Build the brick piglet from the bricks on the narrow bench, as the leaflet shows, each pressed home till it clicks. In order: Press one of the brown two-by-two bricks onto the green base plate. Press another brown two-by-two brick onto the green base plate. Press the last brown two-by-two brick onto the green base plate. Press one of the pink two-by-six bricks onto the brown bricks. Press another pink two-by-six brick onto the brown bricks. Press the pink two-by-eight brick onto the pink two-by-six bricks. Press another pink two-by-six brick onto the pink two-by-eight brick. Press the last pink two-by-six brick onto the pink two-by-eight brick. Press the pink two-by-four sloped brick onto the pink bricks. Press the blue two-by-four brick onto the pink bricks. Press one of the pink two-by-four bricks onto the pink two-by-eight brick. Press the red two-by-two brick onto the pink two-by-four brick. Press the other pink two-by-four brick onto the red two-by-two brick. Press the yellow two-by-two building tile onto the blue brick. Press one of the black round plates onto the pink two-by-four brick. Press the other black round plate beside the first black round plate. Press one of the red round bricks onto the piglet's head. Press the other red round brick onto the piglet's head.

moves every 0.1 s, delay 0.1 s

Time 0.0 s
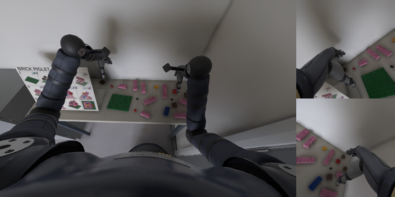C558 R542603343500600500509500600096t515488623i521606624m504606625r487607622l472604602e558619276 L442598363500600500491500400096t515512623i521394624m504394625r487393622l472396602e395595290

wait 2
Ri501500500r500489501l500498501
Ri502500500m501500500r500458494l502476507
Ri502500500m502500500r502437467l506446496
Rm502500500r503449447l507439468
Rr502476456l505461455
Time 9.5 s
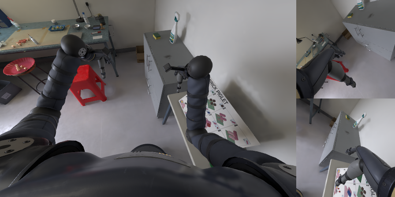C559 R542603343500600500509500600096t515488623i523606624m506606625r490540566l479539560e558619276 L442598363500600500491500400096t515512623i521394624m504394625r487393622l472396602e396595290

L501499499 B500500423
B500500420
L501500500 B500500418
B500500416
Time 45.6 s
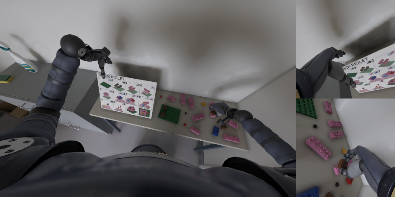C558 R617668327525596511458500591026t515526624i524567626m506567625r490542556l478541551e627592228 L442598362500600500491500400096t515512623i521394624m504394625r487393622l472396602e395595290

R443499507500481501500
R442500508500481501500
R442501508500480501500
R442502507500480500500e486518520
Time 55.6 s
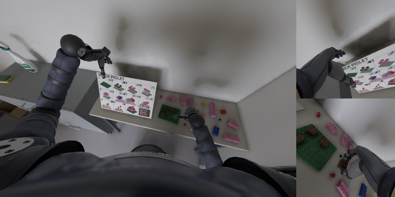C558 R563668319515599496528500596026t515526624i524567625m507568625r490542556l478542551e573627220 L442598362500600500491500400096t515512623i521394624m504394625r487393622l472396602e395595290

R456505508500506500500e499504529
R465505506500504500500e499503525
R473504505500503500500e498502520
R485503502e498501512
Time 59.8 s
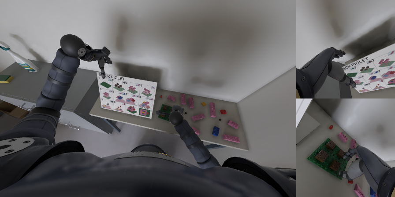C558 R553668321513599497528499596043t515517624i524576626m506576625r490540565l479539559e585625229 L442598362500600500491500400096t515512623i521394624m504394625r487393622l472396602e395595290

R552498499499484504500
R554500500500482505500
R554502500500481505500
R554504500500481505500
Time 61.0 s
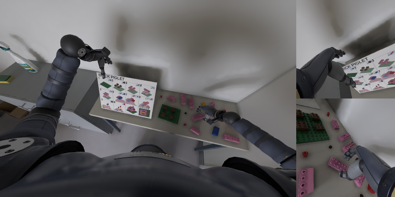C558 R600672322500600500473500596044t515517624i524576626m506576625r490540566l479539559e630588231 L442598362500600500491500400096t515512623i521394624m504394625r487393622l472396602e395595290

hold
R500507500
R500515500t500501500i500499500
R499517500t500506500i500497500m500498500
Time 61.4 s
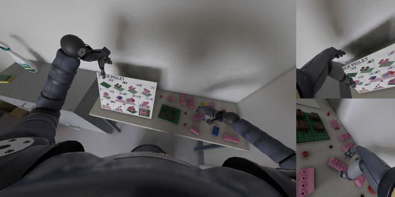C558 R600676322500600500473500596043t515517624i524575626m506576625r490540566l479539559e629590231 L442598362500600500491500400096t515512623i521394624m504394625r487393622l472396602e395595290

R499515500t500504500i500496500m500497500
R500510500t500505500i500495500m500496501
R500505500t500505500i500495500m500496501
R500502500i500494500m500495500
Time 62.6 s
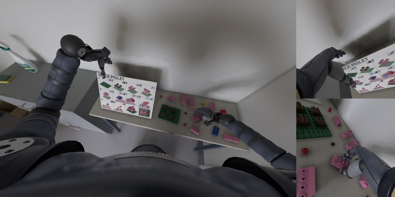C558 R600677322500600500473500596026t515526624i524567626m506568625r491540563l479539556e627592231 L442598362500600500491500400096t515512623i521394624m504394625r487393622l472396602e395595290

R489479501500495500500
R478479503500490500500i498490497r500500497l500500498
R467482505500485500500r499500497l500500498
R458487506500480500500
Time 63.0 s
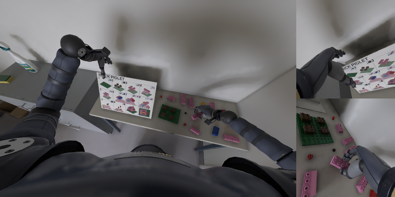C558 R591670323500600500460500592026t515525624i524567625m507567625r490540560l479539554e629589234 L442598362500600500491500400096t515512623i521394624m504394625r487393622l472396602e395595290

R451492507500476500500
R448495507500473500500r500501498l500501498
R446498507500472501500
R447501507500472501500
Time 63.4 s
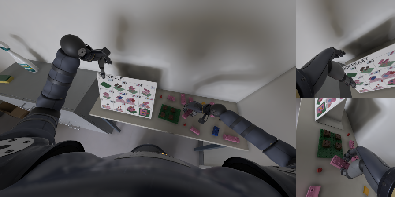C558 R566668326500600500425500566026t515526624i524567625m507567625r490541557l478541552e625595245 L442598362500600500491500400096t515512623i521394624m504394625r487393622l472396602e395595290

R452503506500474500500
R459504506500477500500r500502499l500501499
R467506504500481500500
R475506503500486500500
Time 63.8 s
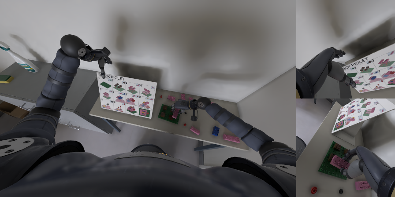C558 R551669328500600500409500541026t515526624i524567625m507567625r490542556l478541551e616602257 L442598362500600500491500400096t515512623i521394624m504394625r487393622l472396602e395595290

R487504502500492500500
R496501500
hold
hold
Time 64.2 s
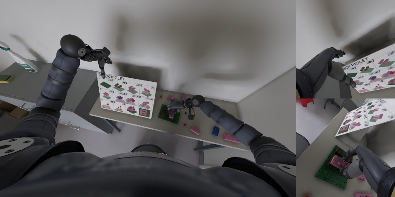C558 R548670328501600500406500534026t515526624i524567625m507567625r490543556l478542551e614603260 L442598362500600500491500400096t515512623i521394624m504394625r487393622l472396602e395595290

hold
hold
R501502500500502500500
R501504500500503500500
R501504500
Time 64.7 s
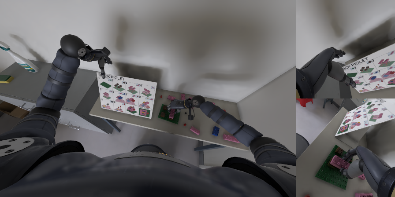C558 R548671328500600500407500537026t515526624i524567625m507567625r490543556l478542551e614603259 L442598362500600500491500400096t515512623i521394624m504394625r487393622l472396602e395595290

R500503500
R500503500
R500503500
R500502500
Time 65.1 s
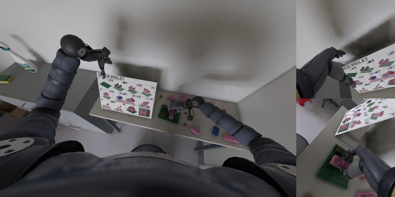C558 R548672329500600500407500537026t515525624i524567625m507567625r490543556l478542551e614604259 L442598362500600500491500400096t515512623i521394624m504394625r487393622l472396602e395595290

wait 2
Rt502522494i499489497m499490497l500500501
R500502500t504535486i498482494m499484493r500500501
R500505500t505542480i497478492m499480491
R500508500t506543480r499500500
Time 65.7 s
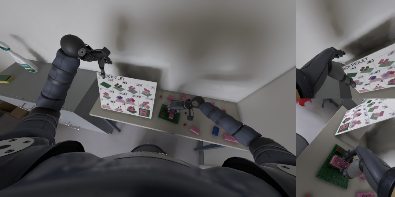C558 R548673329500600500407500537025t515526624i524566625m506567624r490543557l478542551e613604259 L442598362500600500491500400096t515512623i521394624m504394625r487393622l472396602e395595290

R501510499
R501512499i497478492r500501499l501500499
R501514498
R501514498
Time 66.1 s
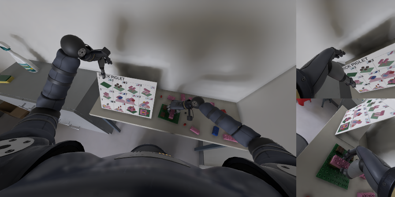C558 R548674329500600501407500537025t515526624i525566625m507567624r490543556l478542551e613604259 L442598363500600500491500400096t515512623i521394624m504394625r487393622l472396602e395595290

R501514498
hold
hold
hold
R501507499499500500500t502523493i498489497m499490497
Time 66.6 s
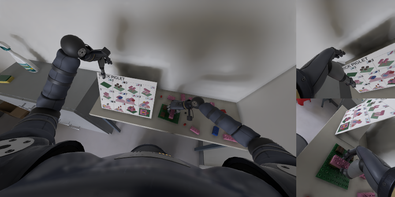C558 R548674330500600501407500537024t515526624i525566625m507566624r490543556l478542551e613605260 L442598363500600500491500400096t515512623i521394624m504394625r487393622l472396602e395595291

R500501500500500500500t500501500i500500501m500500501
R500500500t500499500i500501500m500501500
Rt500498500i500503500m500503500
Rt500498499i500504499m500503499
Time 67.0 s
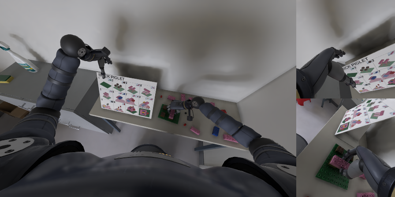C558 R548673329500600501407500537030t515523624i525569625m507569625r490543556l478542551e613604258 L442598362500600500491500400096t515512623i521394624m504394625r487393622l472396602e395595290

Rt500493500i500507500m500507500r500499502l500499501
Rt500495500i499505500r500500504l500498505
R500498500t500497500m500503500r500499504l500499504
R500486500m499500500r500497504l500499503
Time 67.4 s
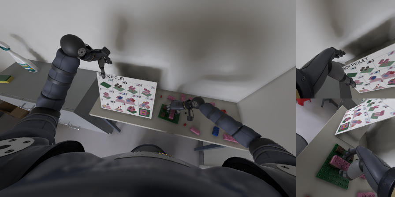C558 R548673329500600501407500537041t515518624i525574625m507575625r490543560l478540554e613604258 L442598362500600500491500400096t515512623i521394624m504394625r487393622l472396602e395595290

R502475502t500499500i499502500m499501500r500497504l501499504
R510477511501499500500r500499504l501499504
R519486521502496500500r500501503l501500504
R526494531503494499500r500500502l500500502
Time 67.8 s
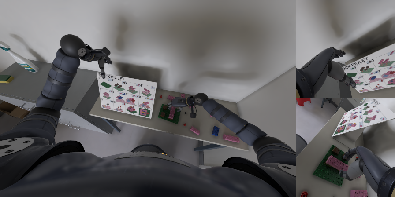C558 R554664335500600503406499534043t515518624i524576625m506576625r490541565l479539559e616601261 L442598363500600500491500400096t515512623i521394624m504394625r487393622l472396602e395595290

R531500537504493499500r500500502
R535505540504491499500
R537508541505490498500
R533510538505490498500
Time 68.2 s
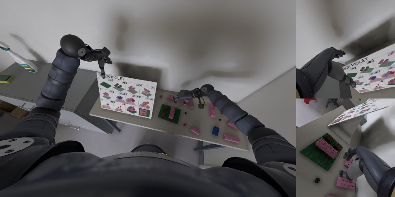C558 R567666350501600509403499523043t515517624i524576625m506576625r490540566l479539559e612599271 L442598362500600500491500400096t515512623i521394624m504394625r487393622l472396602e395595290

R529512533505491498500
R523513526504493499500
R517511519503495499500
R509507509
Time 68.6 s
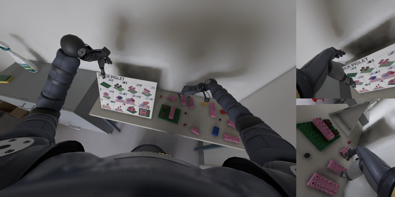C558 R577671362501599514401499512043t515517624i524576625m506576625r490540566l479539560e603599282 L442598362500600500491500400096t515512623i521394624m504394625r487393622l472396602e395595290

R504503502501499499500
hold
hold
R501507500
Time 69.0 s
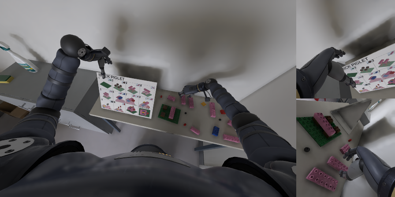C558 R578672363501599515401500511043t515517624i524576625m506576625r490540566l479539560e602598283 L442598362500600500491500400096t515512623i521394624m504394625r487393622l472396602e395595290

R501515500t500502500i500498500m500498500
R500517500t500505500m500499500r500500499
R500515500t500503500i500497500m500498500r499500500
R500510500t500504500i500496500m500496500
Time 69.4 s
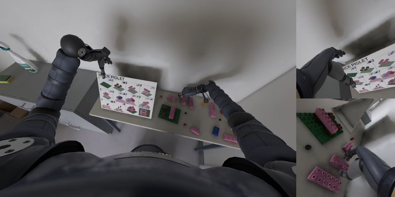C558 R578678363501599515401500511038t515521624i524574625m506574625r490540566l479539559e598600285 L442598362500600500491500400096t515512623i521394624m504394625r487393622l472396602e395595290

R500505500t500504500i500496500
Ri500496500m500496500
R500500500t500504500i500496500m500496500r501500500
Rt500503500i500496500
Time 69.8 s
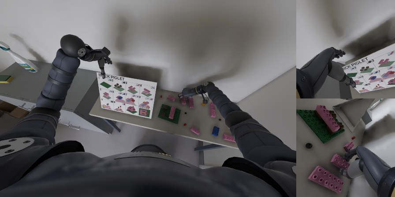C558 R578680363501599515401500511029t515524624i524568625m506569625r490540566l479539560e597600285 L442598362500600500491500400096t515512623i521394624m504394625r487393622l472396602e395595290

Rt500499500i500498500m500496500
Rt500504499m500499500
Rt501511498i499496499m500497499r500500498l500501498
R500499500t501518496i499493498m500495498r500500497l501500497
R500492500t501517496m500494498l501500497
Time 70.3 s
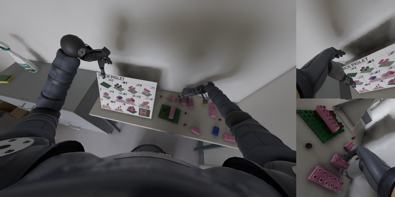C558 R578679363501599515401500511027t515526624i523568625m506568625r491540564l479539558e597600285 L442598362500600500491500400096t515512623i521394624m504394625r487393622l472396602e395595290

R499483499t501517496i499491498m500492498r500500497l501501497
R493477495500502500500r499500497l500500498
R484474490500503500500m500491497l500500498
R473476482500504500500r500500497l500500498e523498477
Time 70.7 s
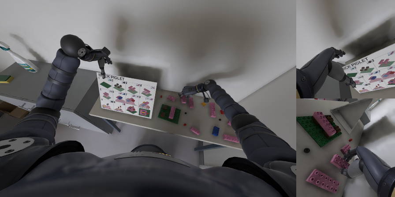C558 R573669360502599516401500514026t515526624i523568625m506568625r490540561l479540555e604600279 L442598362500600500491500400096t515512623i521394624m504394625r487393622l472396602e395595290

R464480477500505500500e521499477
R458486473500506500500r500501497l500501498
R454490471500507501500
R452494470500508501500
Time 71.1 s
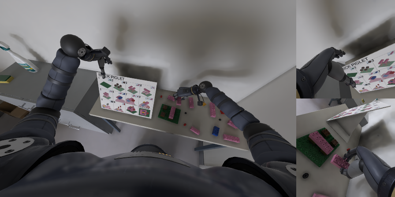C558 R555664348504599515403500523026t515526624i523568625m506568625r490541558l478541552e611600270 L442597362500600500491500400096t515512623i521394624m504394625r487393622l472396602e395595290

R452498470500507501500r500501498l500501499
R456501472500507501500
R462503476500506500500
R470505481500505500500r499502499l500501499
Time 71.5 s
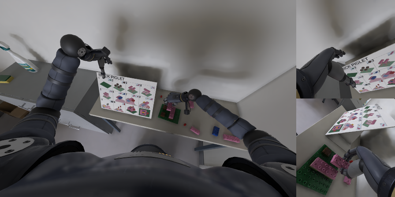C558 R537664337506599515405500533026t515526624i523568625m506568625r490542556l478541551e610605265 L442597362500600500491500400096t515512623i521394624m504394625r487393622l472396602e395595290

R478506486500504501500
R488504492
hold
hold
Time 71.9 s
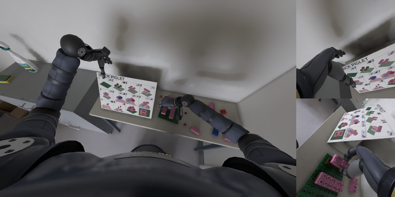C558 R533666334505599515406499535026t515526624i523568625m506568625r489543556l478542551e607608263 L442597362500600500491500400096t515512623i521394624m504394625r487393622l472396602e395595290

hold
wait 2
R500507500500501499500
R500514500
R500514499
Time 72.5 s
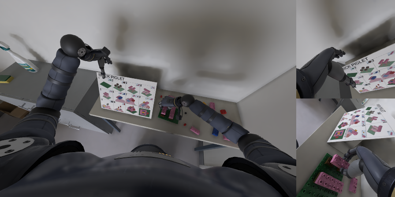C558 R533668334506599515407500536026t515526624i523568625m506568625r489543556l478542551e606609263 L442597362500600500491500400096t515512623i521394624m504394625r487393622l472396602e395595290

R500510500
R499506500
R500504500
R500504499
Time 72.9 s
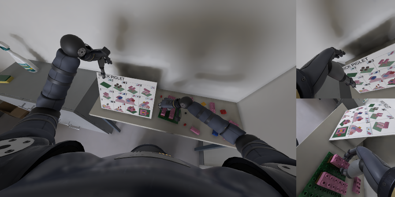C558 R533672334506599515407500536026t515526624i523568625m506568625r489543556l478542551e605609263 L442597362500600500491500400096t515512623i521394624m504394625r487393622l472396602e395595290

R500503499
hold
hold
hold
R499501498
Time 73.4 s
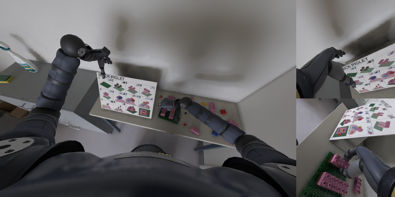C558 R533672334506599515407500536026t515526624i523567625m506568625r489543556l478542551e605609263 L442597362500600500491500400096t515512623i521394624m504394625r487393622l472396602e395595290

hold
R500501498
hold
hold
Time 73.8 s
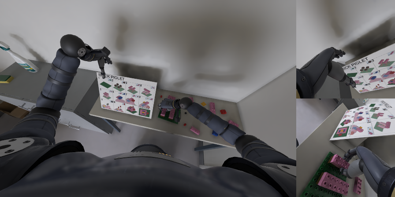C558 R533672334506599515407500536026t515526624i523567625m506568625r489543556l478542551e605610262 L442597362500600500491500400096t515512623i521394624m504394625r487393622l472396602e395595290

R500501500t503521493i499489497m499490496r500500501
R500502501t505534486i498483494m499483493l501499501
R500505501t506542480i498478492m499480491
R501507500m499480491
R501509499t506542480m499479491r500500499
R501512499l500500499
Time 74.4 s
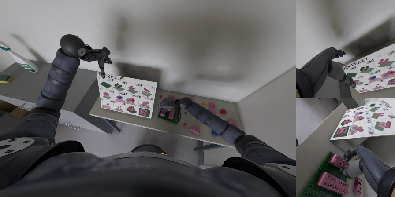C558 R533673334506599516407500536025t515527624i525567625m505567624r490543557l478541552e605610263 L442597363500600500491500400096t515512623i521394624m504394625r487393622l472396602e395595290

R501514499
R501515498499500499500
hold
hold
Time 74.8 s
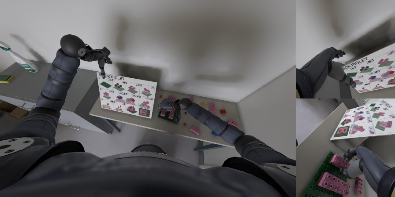C558 R533674335506599516407500536025t515526624i525566625m505566624r490543556l478541551e605610263 L442597363500600500491500400096t515512623i521394624m504394625r487393622l472396602e395595291

hold
R501506499t502523493i498489497m500490497
R501500500500500499500t500501500i500500501m500500501
R500500501t500499500i500501500m500501500
Rt500498500i500502500m500502500
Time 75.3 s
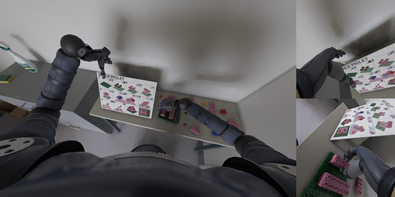C558 R533673334507598516407500536027t515525624i524567626m505568625r490543556l478541551e605610262 L442598362500600500491500400096t515512623i521394624m504394625r487393622l472396602e395595290

Rt500497499i500503499m500503499
Rt500493500i500507500m500507500r500499502l500499501
R500499500t500495500i500507500m501507500r501497503l501498505
R500497500t500497500i499503500m501503500r500498506l501499504
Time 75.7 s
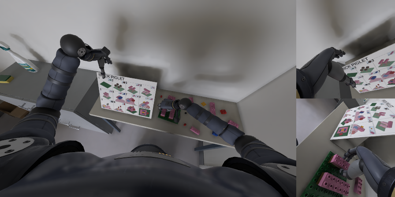C558 R533673334507598516407500536038t515519624i525572625m505573625r490542557l478541551e605610262 L442597362500600500491500400096t515512623i521394624m504394625r487393622l472396602e395595290

R500486500t500501500m501500500r500499504l501498504
R502476500500501501500t500499500i500501500m500501500l500499504
R509478500500506501500r500500502l500500504
R518487501500512501500r500500502
